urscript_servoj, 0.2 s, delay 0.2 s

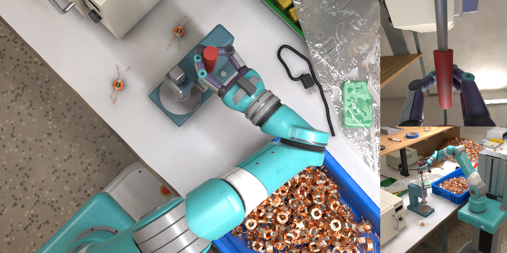R joints 103 37 84 36 122 108, 189 -433 1127, 99 1 -11, -1 100 4, 0, tips 0 -5 120, 10 0 121, -10 0 120. Torso joints 524. Camera 62 -285 1865, 7 -6 -100, -71 -71 -1
servoj([1.7904, 0.6379, 1.4615, 0.6303, 2.1233, 1.8919])
rq_move(255)
set_thumb([0.000, -0.005, 0.120])
set_index([0.010, 0.000, 0.121])
set_middle([-0.010, 0.000, 0.120])
set_torso([0.524])

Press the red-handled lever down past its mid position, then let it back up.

servoj([1.7824, 0.7210, 1.3141, 0.6379, 2.1382, 2.0766])
set_thumb([0.000, -0.006, 0.120])
set_index([0.010, 0.002, 0.121])
set_middle([-0.010, 0.001, 0.121])
